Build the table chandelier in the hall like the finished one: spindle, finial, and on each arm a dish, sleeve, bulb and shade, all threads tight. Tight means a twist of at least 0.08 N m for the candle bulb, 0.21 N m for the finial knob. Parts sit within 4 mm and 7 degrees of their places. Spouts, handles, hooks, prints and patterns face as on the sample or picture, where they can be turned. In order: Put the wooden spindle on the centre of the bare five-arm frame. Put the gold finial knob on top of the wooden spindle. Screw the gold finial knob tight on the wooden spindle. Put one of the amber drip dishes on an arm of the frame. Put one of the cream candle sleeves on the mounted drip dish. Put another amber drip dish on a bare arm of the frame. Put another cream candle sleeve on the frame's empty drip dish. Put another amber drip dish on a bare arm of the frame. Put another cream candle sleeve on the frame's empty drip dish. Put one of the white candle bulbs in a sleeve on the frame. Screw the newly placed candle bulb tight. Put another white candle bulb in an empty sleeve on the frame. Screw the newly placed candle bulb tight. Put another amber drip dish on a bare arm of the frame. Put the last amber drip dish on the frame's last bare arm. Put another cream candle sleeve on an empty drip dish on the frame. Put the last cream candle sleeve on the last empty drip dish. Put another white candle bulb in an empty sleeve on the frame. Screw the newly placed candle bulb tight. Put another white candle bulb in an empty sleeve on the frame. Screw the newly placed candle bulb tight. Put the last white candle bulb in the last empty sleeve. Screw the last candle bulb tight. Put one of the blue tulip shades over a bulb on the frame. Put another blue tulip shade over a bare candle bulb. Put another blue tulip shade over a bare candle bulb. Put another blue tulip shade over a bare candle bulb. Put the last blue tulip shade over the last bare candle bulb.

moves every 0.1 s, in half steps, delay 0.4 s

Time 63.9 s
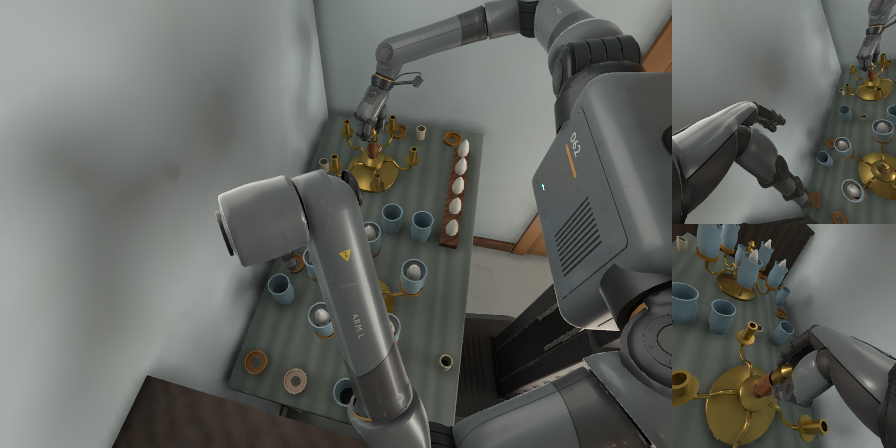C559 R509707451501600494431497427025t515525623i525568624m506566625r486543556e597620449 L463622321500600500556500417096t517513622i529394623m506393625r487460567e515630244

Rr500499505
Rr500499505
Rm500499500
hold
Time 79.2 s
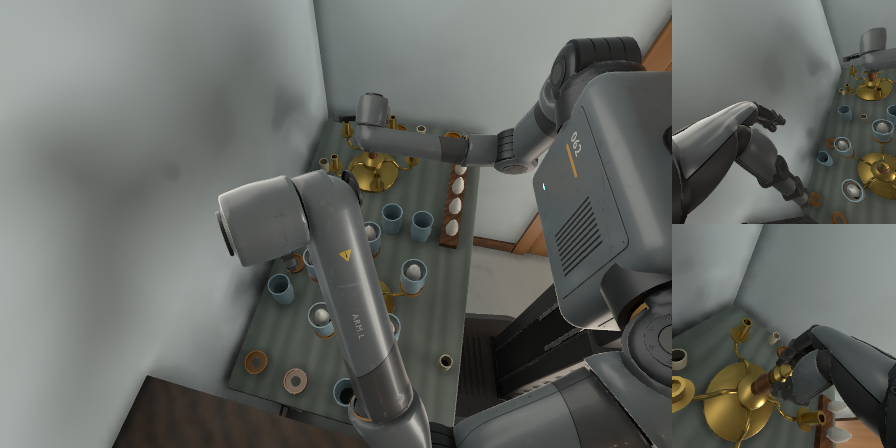C559 R509707451500600500515500599024t517526624i525567625m506565625r487542557e590673400 L463622321500600500556500417096t517513622i529394623m506393625r487460567e515630244

R502498501500390500500r500499505e587438570
R500498500500390500500t500501500i500499499
R498498501498390501500r500500502
R498498501498396501500
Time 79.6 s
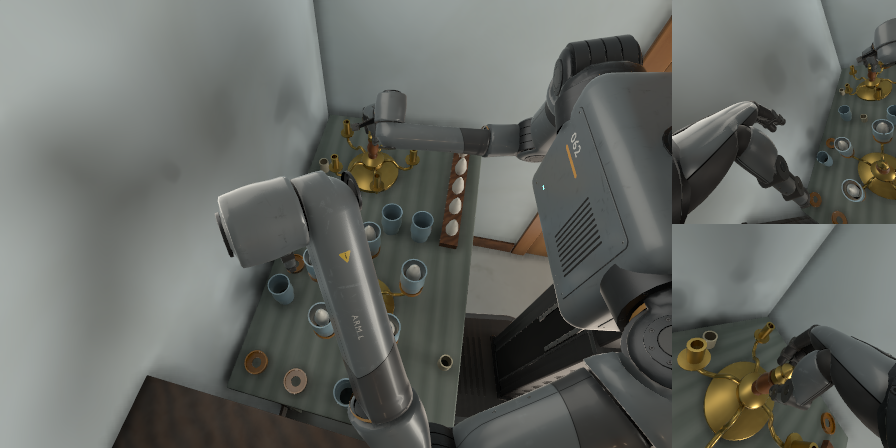C559 R509707452500600500450500587036t517521624i526573625m506573624r487541562e609667410 L463622321500600500556500417096t517513622i529394623m506393625r487460567e515630244

R501498502498406501500r500500501
R499498504498412501500
R499498504498412501500e457426558
R499496502498412501500
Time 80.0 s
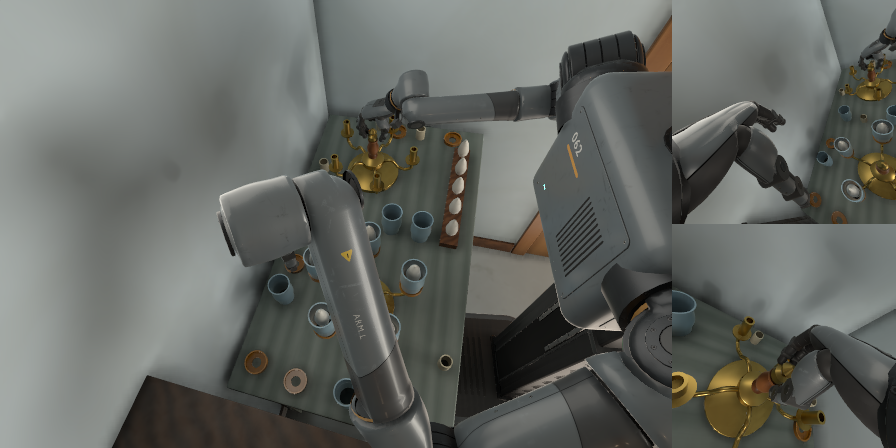C559 R509707451501600501403501523034t517521624i526572624m506572625r487540566e619648429 L463622321500600500556500417096t517513622i529394623m506393625r487460567e515630244

R496494501498408501500
R496494499498398501500
R496496499498390499500
R496496499498388499500
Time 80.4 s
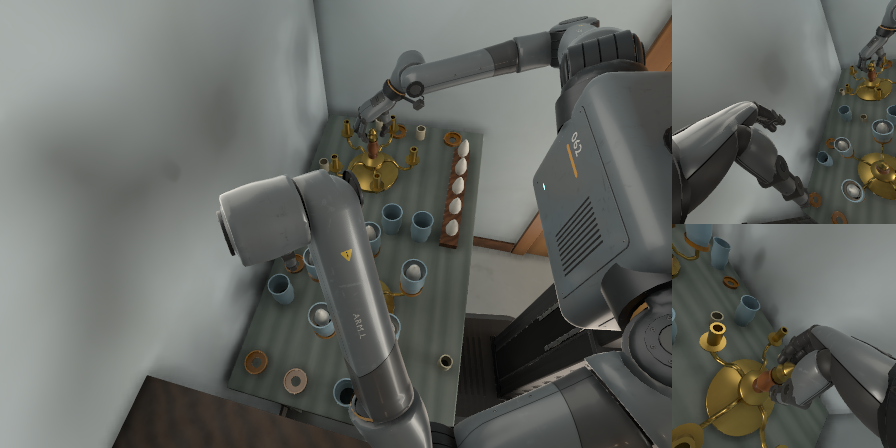C559 R509708452501600501410501457034t517522624i526572624m506572625r487540566e611632442 L463621321500600500556500417096t517513622i529394623m506393625r487460567e515630244

R497496497498390499500
R499498496499390498500
R499498498501402498500
R498496499501420498500
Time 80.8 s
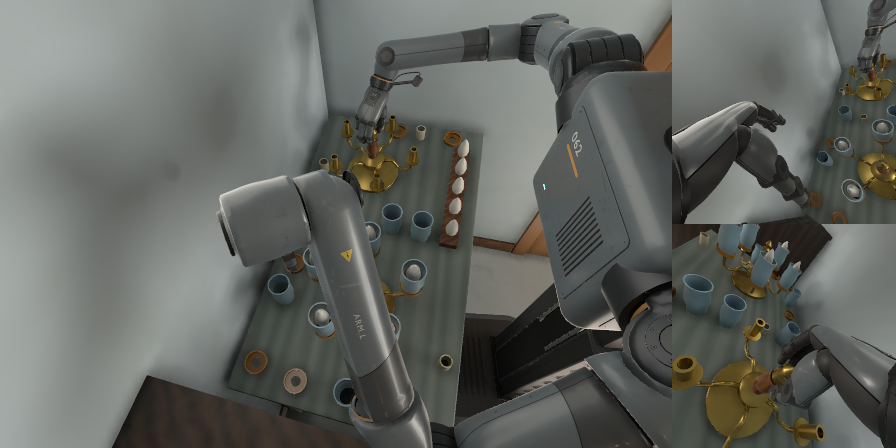C559 R509708451499600500467500405034t517522624i526572624m506572625r487540567e591635444 L463622321500600500556500417096t517513622i529394623m506393625r487460567e515630244

R499496498499448498500
R500496500499478498500
hold
hold
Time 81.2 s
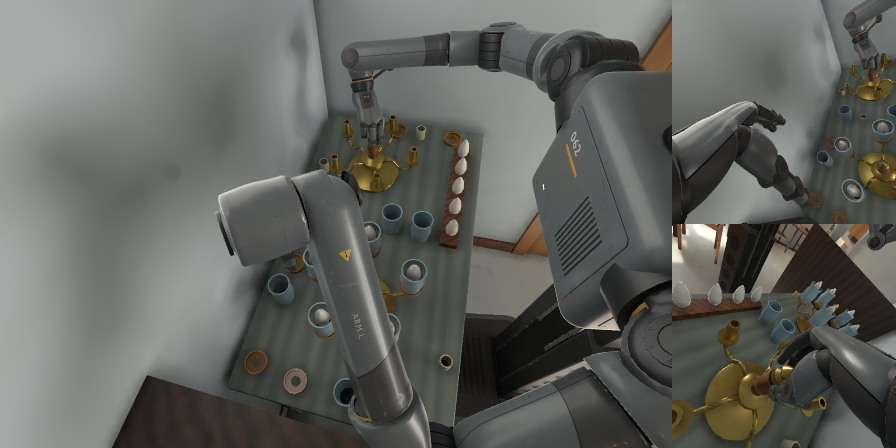C559 R508708451499600500532500405034t517522624i526572624m506572625r487540567e574636442 L463622321500600500556500417096t517513622i529394623m506393625r487460567e515630244

R500500500i500501500
R500500500500502500500t499506500i500495500m500494500
R500500500500506500500t499512500i499490500m500488500
R500500500500508500500t500512500i499490500m500488500
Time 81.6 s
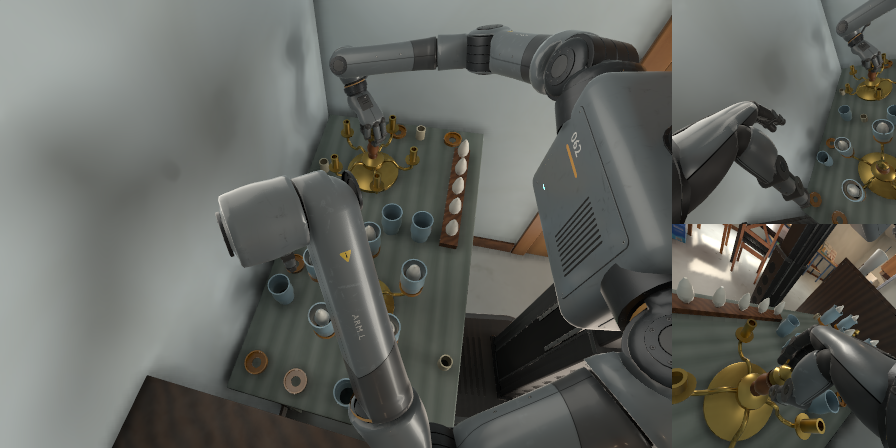C559 R508707451500600500547500412034t517522624i526572624m506572625r487540567e571636441 L463622321500600500556500417096t517513622i529394623m506393625r487460567e515630244

R502500499500512500500t500498500i500496500m500495500
R501500498501530502500t501505499i500499500m500499499
R500500500501552502500t502513497i500497499m500497498r500500498
R501500502500574500500t502520494i500494498m500495497r500500497
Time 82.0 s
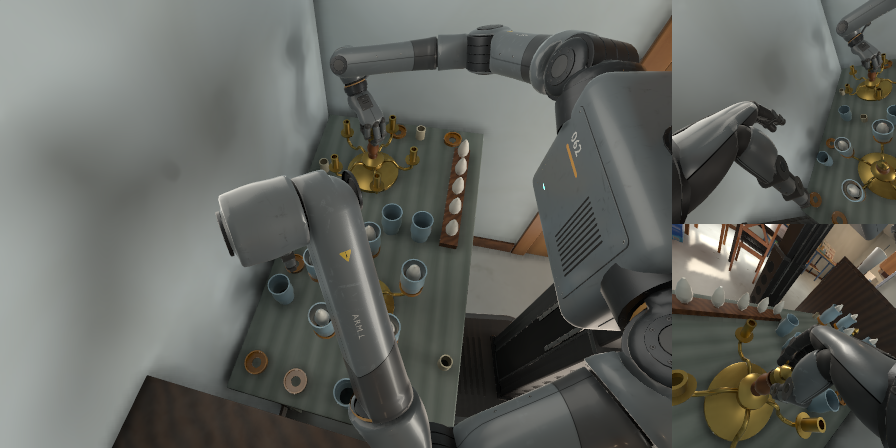C559 R508707451500600500544500410021t516527624i525565625m506563625r487540567e572636441 L463622321500600500556500417096t517513622i529394623m506393625r487460567e515630244

R502500501500590500500t503520494i499492497m500494497r500500497e577494513
R504500501501598502500t503519494i499490497m500493497r500500497
R504498499501600502500t504518495r500500497
R504498499499600502500r500500497
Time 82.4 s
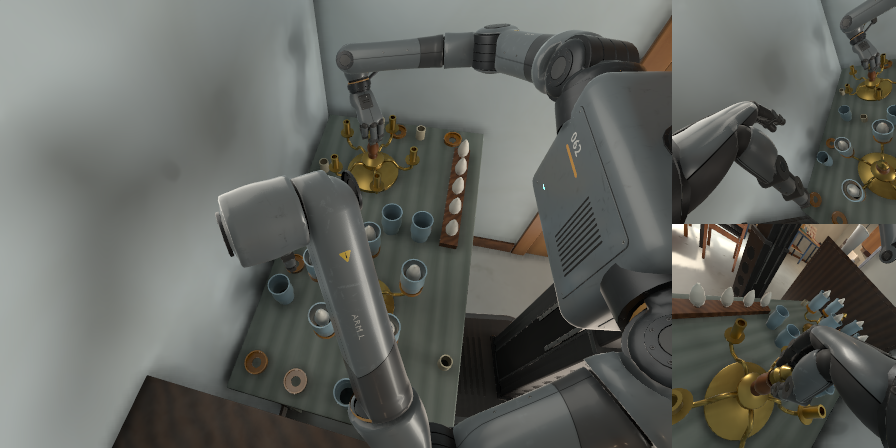C559 R508707451500600500517500401020t516527624i525565625m506562624r487540565e580636443 L463622321500600500556500417096t517513622i529394623m506393625r487460567e515630244

R504498501499598502500r500500497
R504500501500592500500
R504500499502588499500m500492497r500501498
R504500499502584501500
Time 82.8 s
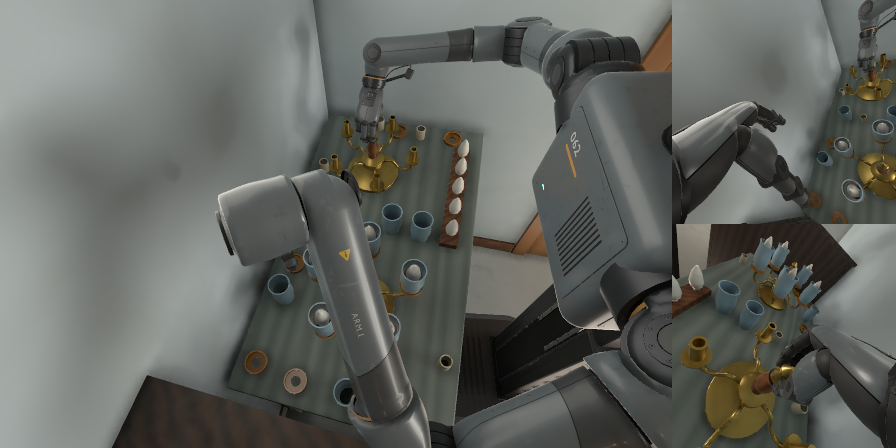C559 R508707451500600500438500421018t515529623i525565624m506562624r487540561e600634444 L463622321500600500556500417096t517513622i529394623m506393625r487460567e515630244

R503500497501580502500e546526472
R501500498501580502500t504517495i499489497r500501498
R501500498501588502500
R501500498501598502500
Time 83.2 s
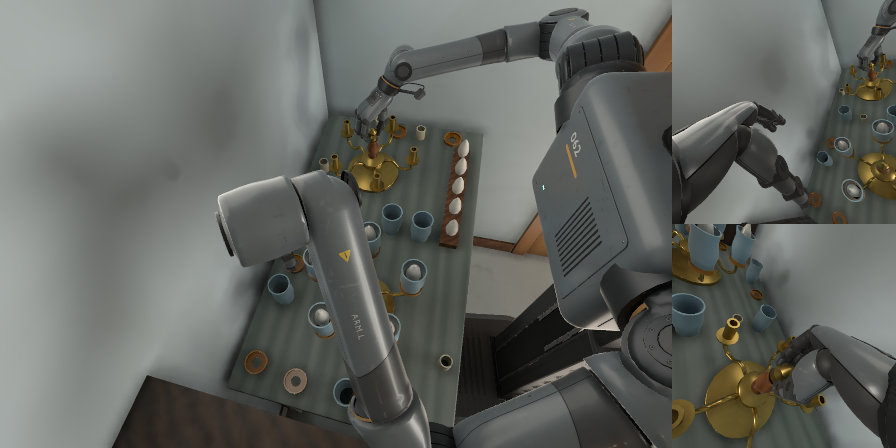C559 R508707452501600500405501470018t515530624i525566625m506562624r487541558e614630443 L463622321500600500556500417096t517513622i529394623m506393625r487460567e515630244

R501500498502600499500
R501500496502600499500
R499500498502602499500
R499500498502600499500
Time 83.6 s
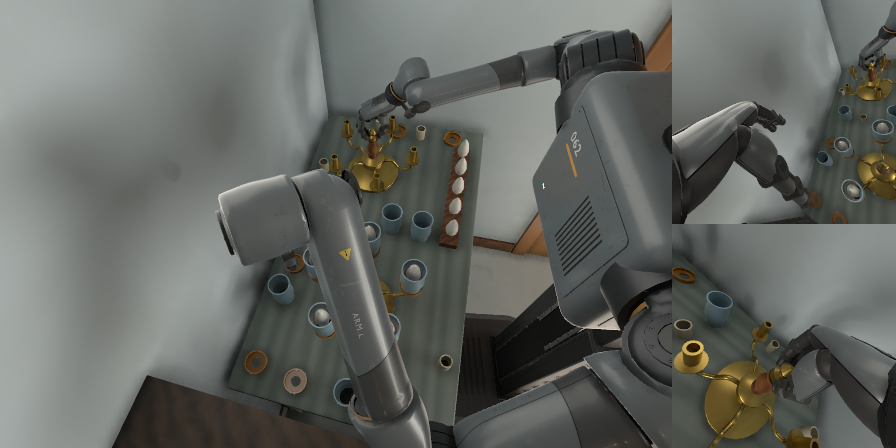C559 R509707452500600499409500542018t516530624i525566625m506562624r487542556e619649428 L463622321500600500556500417096t517513622i529394623m506393625r487460567e515630244

R499500498502600499500
R498500499501596498500
R498498499501582498500e411522467
R499498498501562498500m500494498r500501500
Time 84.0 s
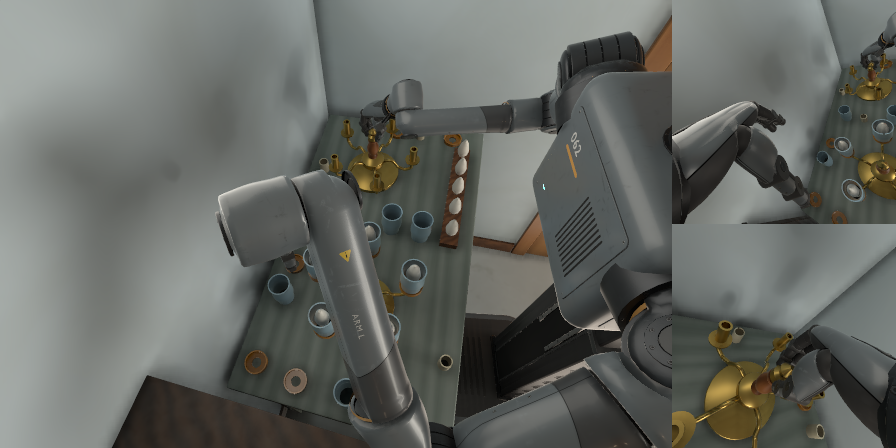C559 R509707452499600499454500589018t516529624i525566625m506561624r487542556e607666412 L463622321500600500556500417096t517513622i529394623m506393625r487460567e515630244

R499498498500534500500
R500498500500512500500
Rt503515496i499490497m500495498
Rt503513497i499491498m500496499
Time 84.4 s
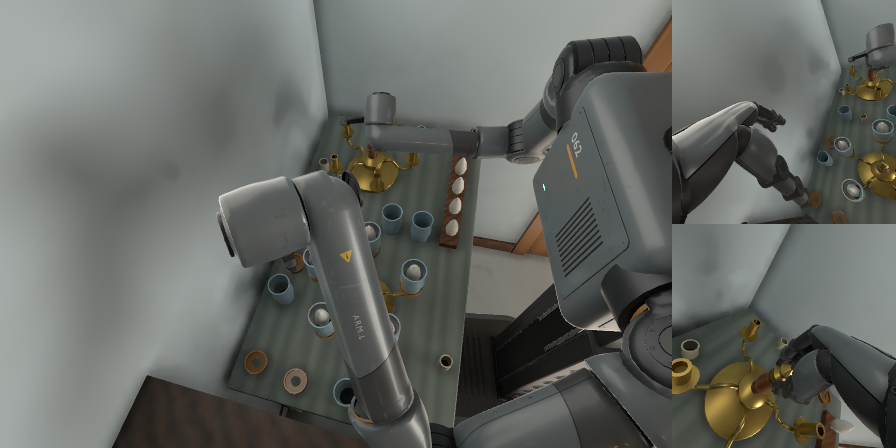C559 R509708451500600500517500598018t516529624i525565625m506561624r487542556e590672404 L463622321500600500556500417096t517513622i529394623m506393625r487460567e515630244

hold
Rt503512497i499492498
R500500500500498500500t501506499i500496499m500498499
R500500500500496500500t500501500i500500499m500500499
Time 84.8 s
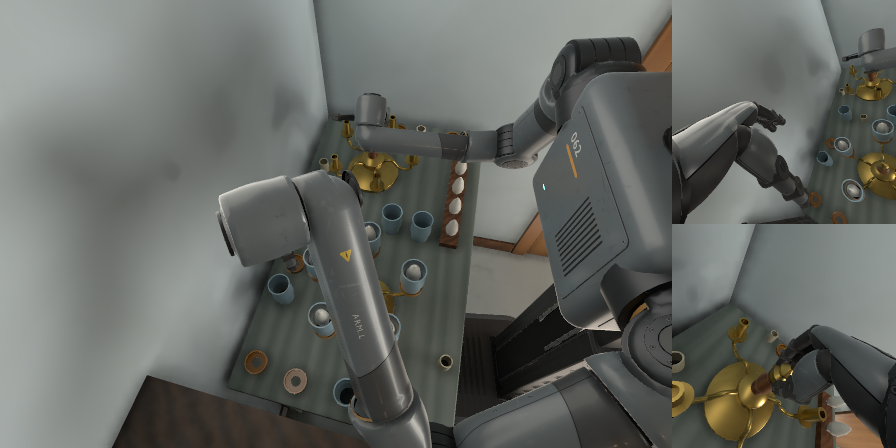C559 R509707451500600500527500596018t516529624i525565625m506561625r486543556e588672403 L463622321500600500556500417096t517513622i529394623m506393625r487460567e515630244

R500500500500492500500t500499500i500501500m500501500
R499500498500488500500t500499500i500502500m500502500
R500500500500474500500t500498500i500502500m500503500
R500500500500454500500t500497500i500503500m500504500
R500500500500430500500t500494500i501506500m500509500r500498504e573480535
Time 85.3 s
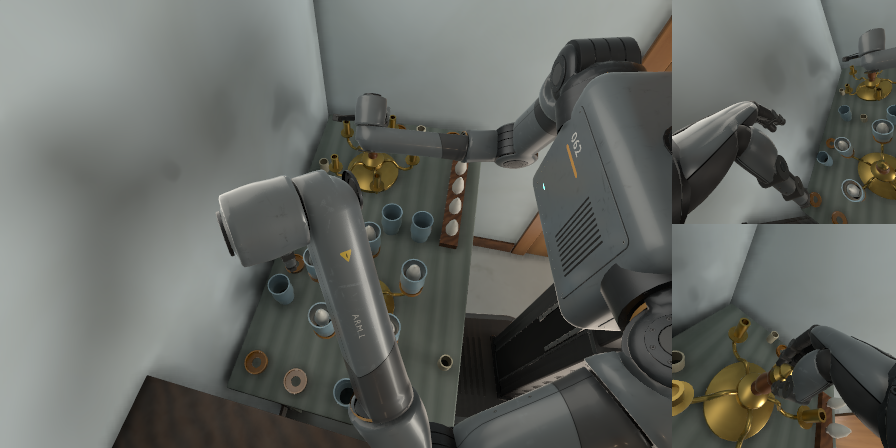C559 R509708451500600500524500597021t516527624i525567625m506562624r486543556e589672403 L463622321500600500556500417096t517513622i529394623m506393625r487460567e515630244

R502500499498410501500i500504500r500497506
R502498501498398501500t501498500i500501500r500498507
R502498501500396500500m500501500r500500506e583438563
R501500502500396500500r500500504
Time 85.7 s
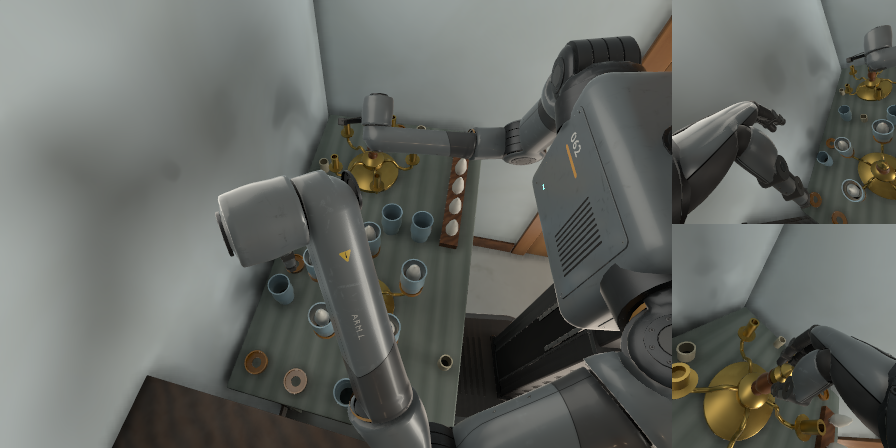C559 R508708451500600500490500599029t516524624i526571625m506568625r487542557e599670408 L463622321500600500556500417096t517513622i529394623m506393625r487460567e515630244

R501500502498396501500
R501498502498400501500r500500501
R501498502498410501500
R499498502498416501500
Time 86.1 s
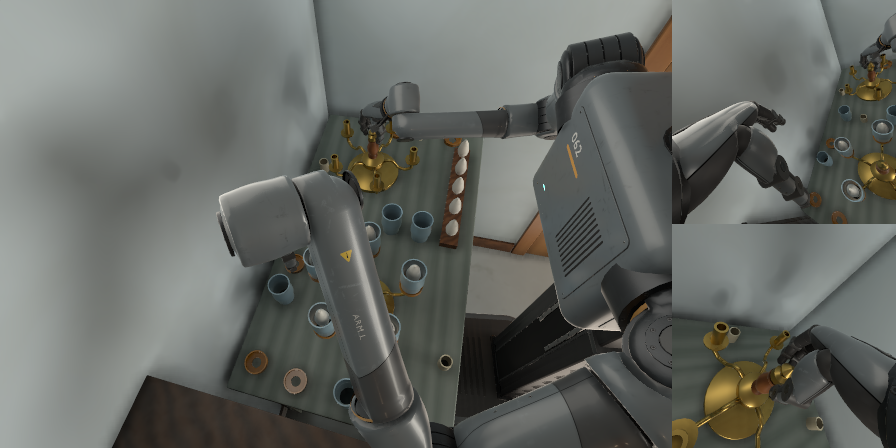C559 R509707451501600500429500571035t517521624i526572625m506573625r487540565e616657421 L464621321500600500556500417096t517513622i529394623m506393625r487460567e515630244

R499498502498418501500
R499498504500420500500e450440542
R499496504500418500500
R498496501498408499500
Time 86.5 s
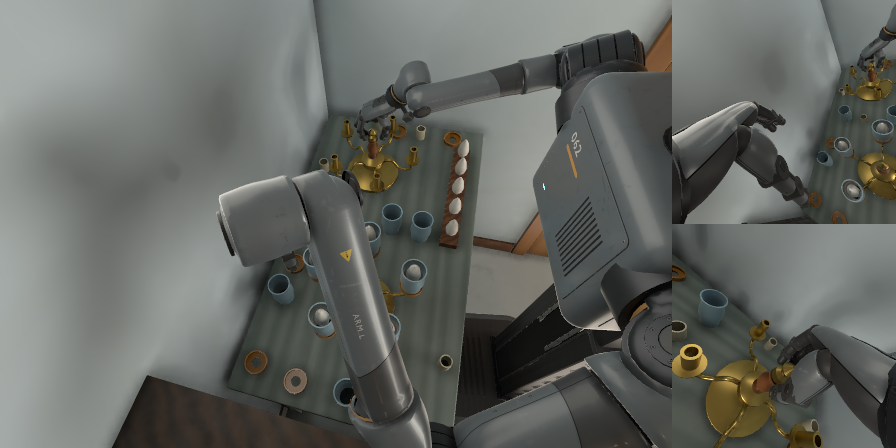C559 R509708451501600500400501506034t517522624i526572625m506572625r487540566e617634439 L463622321500600500556500417096t517513622i529394623m506393625r487460567e515630244

R498496499498400499500
R495496497498398499500
R496498499498396499500
R498498499499396498500
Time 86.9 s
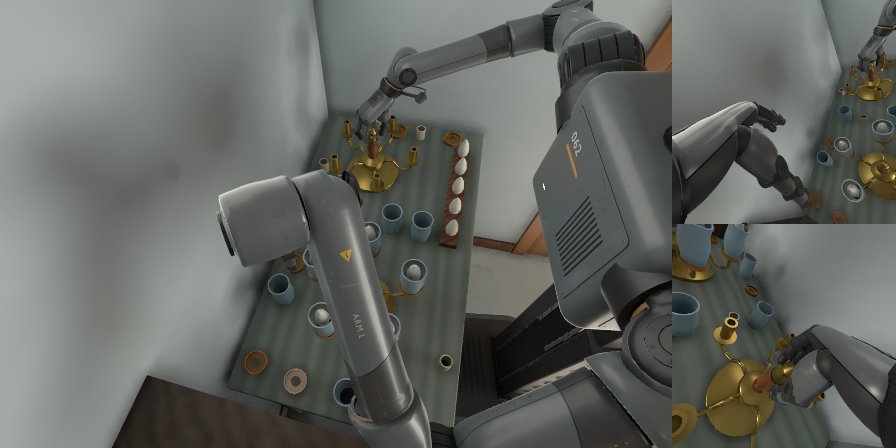C559 R509708452500600501416501446034t517522624i526572625m506572625r487540566e605629445 L463622321500600500556500417096t517513622i529394623m506393625r487460567e515630244

R499498496499396498500
R501498496499394498500
R499496498501404498500
R500496500501420498500
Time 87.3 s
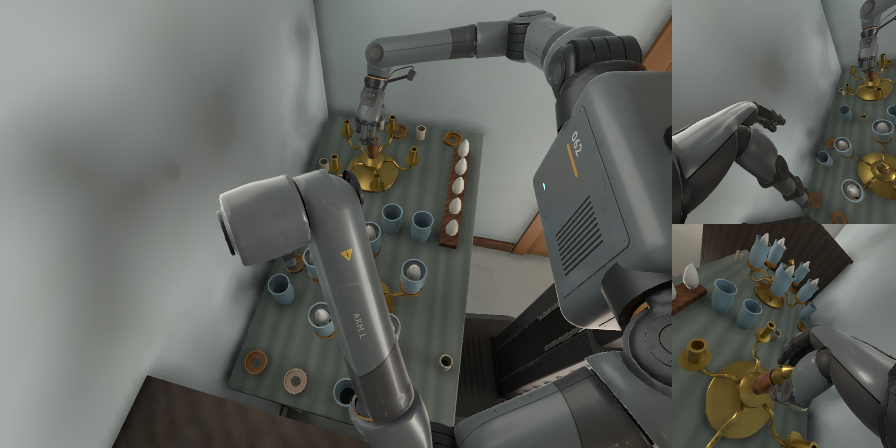C559 R508708451499600500488500401034t517522624i526572625m506572625r487540566e585634445 L463622321500600500556500417096t517513622i529394623m506393625r487460567e515630244

R499498498501444498500
R500498500501474498500
hold
hold
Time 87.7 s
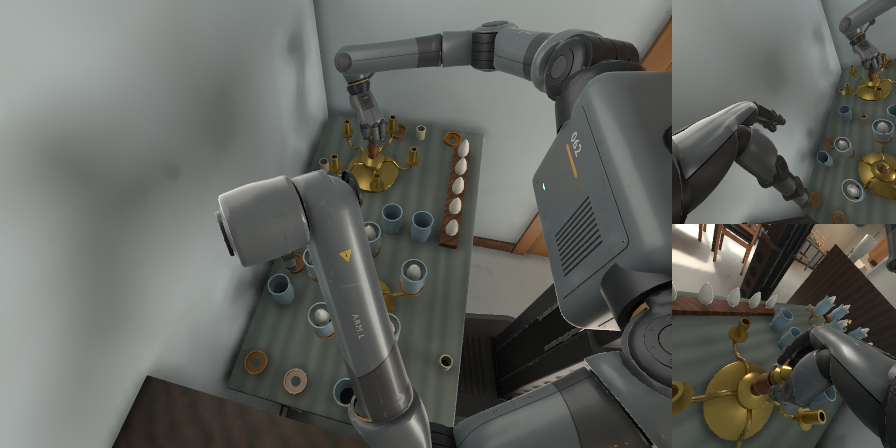C559 R508707451499600500550500414034t517522624i526572625m506572625r487540566e570635441 L463622321500600500556500417096t517513622i529394623m506393625r487460567e515630244

hold
R500500500500504500500t500507500i499494500m500495500
R499500498500506500500t500513500i499489500m500489500
R500500500500508500500t500509500i499489500m500488500
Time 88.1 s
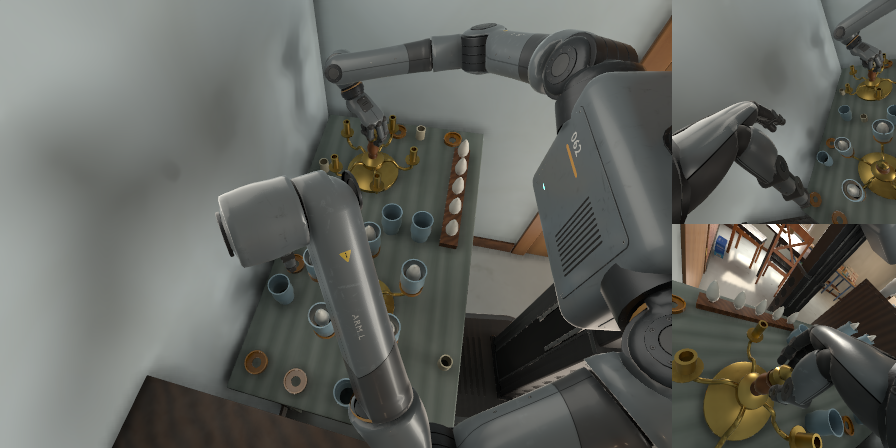C559 R508707451500600500565500424034t517522624i526572625m506572625r487540566e568635441 L463622321500600500556500417096t517513622i529394623m506393625r487460567e515630244

R500500500500512500500t500500499m500495500
R502500499500530500500t500507498i500495498
R502500499500550500500t501515496i499493497m500498498r500500499
R501502502500574500500t503522494i499491497m500494497r500500497e548494515
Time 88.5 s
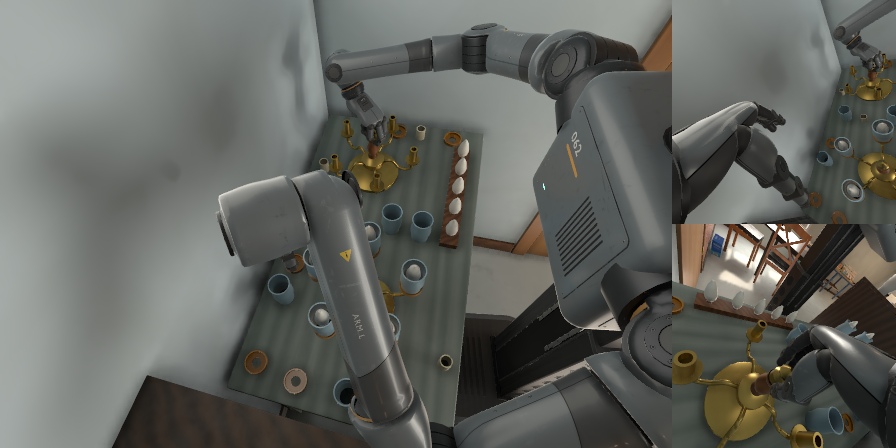C559 R508707451500600500562500422021t517527625i525565626m506563625r487540566e569635441 L463622321500600500556500417096t517513622i529394623m506393625r487460567e515630244

R501500502501592502500t504523493i499490497m500493496
R502498499501598502500t505521494m500494497r500500497
R502500501501598502500r500500497
R502500501501598502500i499489497r500500497
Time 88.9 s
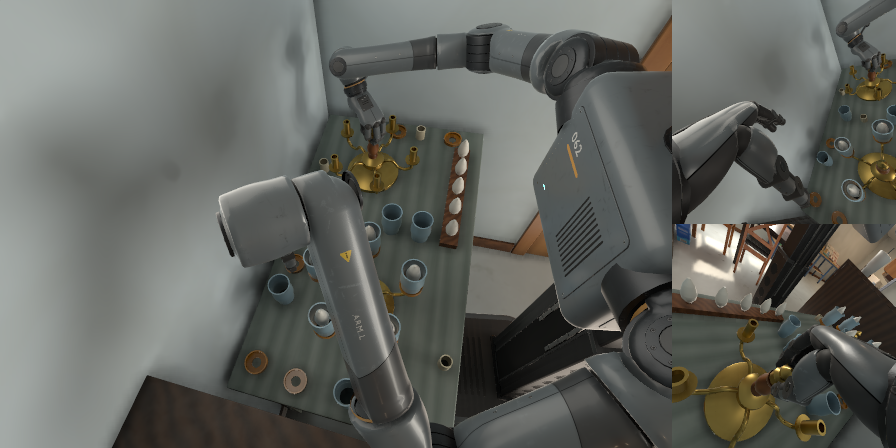C559 R508708451500600500537500407019t515527624i525564625m506562624r487540566e575634443 L463622321500600500556500417096t517513622i529394623m506393625r487460567e515630244

R504500501501598502500
R504500501501600502500r500500497
R502500501501598502500e575460501
R504500501501590502500e562468497
